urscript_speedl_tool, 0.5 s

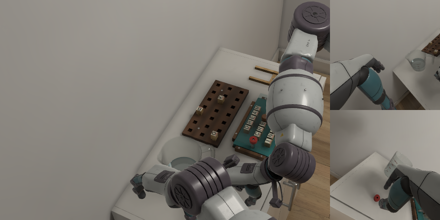R 102 1172 675, -2 100 1, -88 -3 47, 20, tips 21 30 153, 23 86 155, 9 54 93. L -78 936 528, -1 100 -1, 76 0 -65, 119, tips 22 14 152, 30 -130 154, 6 -130 154. Camera 1242, -7 75 65, 100 9 0

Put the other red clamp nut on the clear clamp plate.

speedl(in_tool([0.004, -0.003, 0.053, 0.00, -0.01, 0.02]), a=5) # right
rq_move(211) # right
set_thumb([0.000, 0.000, 0.000]) # right
set_index([0.000, 0.000, 0.000]) # right
set_middle([0.000, 0.000, 0.000]) # right
speedl(in_tool([0.000, 0.000, 0.000, 0.00, 0.00, 0.00]), a=5) # left
rq_move(0) # left
set_thumb([0.000, 0.000, 0.000]) # left
set_index([0.000, 0.000, 0.000]) # left
set_middle([0.000, 0.000, 0.000]) # left
